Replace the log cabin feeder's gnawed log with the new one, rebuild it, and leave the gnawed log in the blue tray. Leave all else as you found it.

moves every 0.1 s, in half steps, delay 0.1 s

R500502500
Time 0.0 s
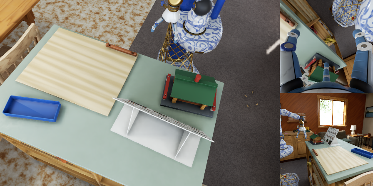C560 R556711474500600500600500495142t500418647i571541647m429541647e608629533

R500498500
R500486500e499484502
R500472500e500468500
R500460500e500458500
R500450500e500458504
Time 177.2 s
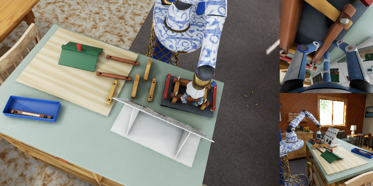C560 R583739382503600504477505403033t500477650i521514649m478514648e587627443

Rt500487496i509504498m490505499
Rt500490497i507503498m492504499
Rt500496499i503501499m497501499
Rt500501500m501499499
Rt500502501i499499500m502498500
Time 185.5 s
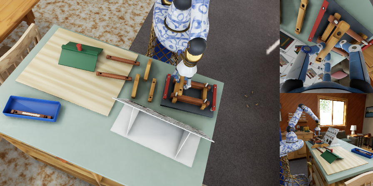C560 R571719396499600500597501477031t500489647i523519646m477519647e570611463

R610512485499500497500
R610516485
R599522488499500497500
R586526487
R551528492499498497500
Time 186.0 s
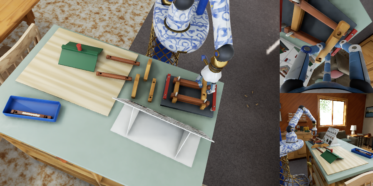C560 R600723392500600500597500477031t500489647i523519646m477519647e580614457

R517526498
R500516500
hold
hold
hold
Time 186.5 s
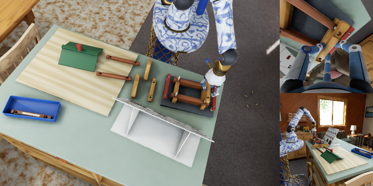C560 R604727391501600500598499478031t500489647i523519646m477519647e583617454

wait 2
R496508502498502496500
R494516503496504495500
R496520502
R500524500500502500500
R501528498
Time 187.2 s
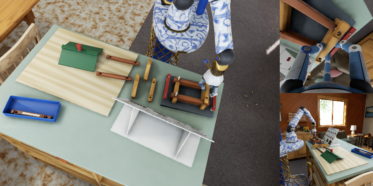C560 R603730391503600498597496477031t500489647i523519646m477519647e582617454

R501530498
R500526500
R500516500
R500508500
R502504497
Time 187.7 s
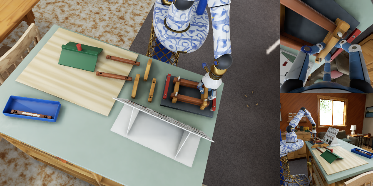C560 R604736391503600498597496476031t500489647i523519646m477519647e583620451

R503504495
R503506495
R502508497
R499508497
R498508499
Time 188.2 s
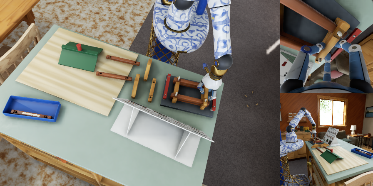C560 R604736391503600498597497476031t500489647i523519646m477519647e583620450

hold
hold
hold
Rt500502500i500497500m500497500
R501502498t500501500i499500500m501500500
Rt500499500i501500500m499500500
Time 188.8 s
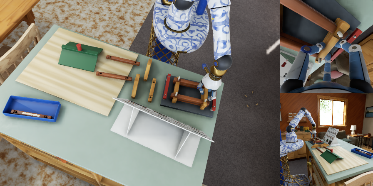C560 R604737391503600498597496476032t500488648i524519647m477519647e583621450

R501504498t500500499i502500500m498500500
R504502498t500499499i502500500m497500500
R504498498t500498499i503501500m496501500
R505484499t500488499i508502500m491502500
R507466500t500478498i511502500m490502500
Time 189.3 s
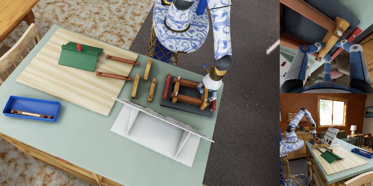C560 R605736390503600498597496476039t500484648i526521647m474521647e583621450

R496442502t500482498i508500500m493500500
R479426504501500503500t500492500i503499500m498498500
R451430509t500500501i499498500m501497500
R426446513502500504500t500502501i497498500m503497500
R409472514i496497500m504497500
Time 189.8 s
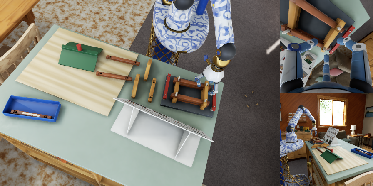C560 R598720391502600498597498476059t500466647i534520647m467519647e580614458

R402496518502500504500i496497500m504498500
R399514518i496497500m503498500
R400524517502500504500
R401534515e476502498
R403540516502500504500
